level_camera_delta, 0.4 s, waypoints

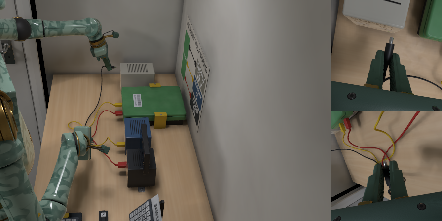R -195 955 950, 9 67 74, 6 74 -68, 11. L -181 937 1425, 35 94 3, 13 -2 -99, 11. Base. Camera 1064, 5 64 77, 100 -8 0

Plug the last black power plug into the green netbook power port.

R492498514505509504489 L502500506501500500489 B500500501
